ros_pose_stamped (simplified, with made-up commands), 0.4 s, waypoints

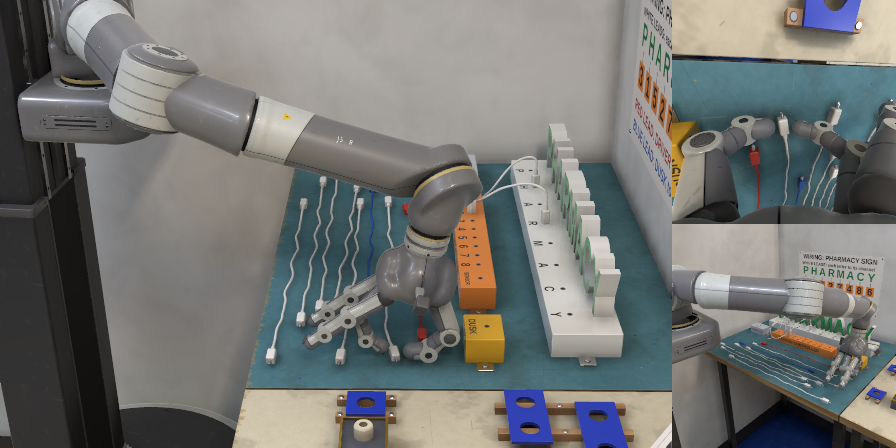R 582 -287 811, -24 -3 -97, -96 -12 24, 20, tips 0 -23 158, 30 121 160, 0 21 160, -30 121 160. Base. Camera 768 -1593 1660, -18 88 -44, 98 18 -3
pose: {position: {x: 0.5821, y: -0.2871, z: 0.8109}, orientation: {x: 0.745, y: -0.656, z: -0.081, w: 0.089}}
gripper: {position: 0.0205}
thumb: {thumb_x: 0.0000, thumb_y: -0.0232, thumb_z: 0.1579}
index: {index_x: 0.0303, index_y: 0.1213, index_z: 0.1598}
middle: {middle_x: 0.0000, middle_y: 0.0206, middle_z: 0.1601}
ring: {ring_x: -0.0303, ring_y: 0.1213, ring_z: 0.1600}
base: {forward: 0.0000, left: 0.0000, turn_left: 0.000}

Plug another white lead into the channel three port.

pose: {position: {x: 0.5803, y: -0.2839, z: 0.8175}, orientation: {x: 0.790, y: -0.611, z: -0.036, w: 0.041}}
gripper: {position: 0.0209}
thumb: {thumb_x: 0.0000, thumb_y: -0.0233, thumb_z: 0.1576}
index: {index_x: 0.0303, index_y: 0.1245, index_z: 0.1576}
middle: {middle_x: 0.0000, middle_y: 0.0204, middle_z: 0.1601}
ring: {ring_x: -0.0303, ring_y: 0.1243, ring_z: 0.1580}
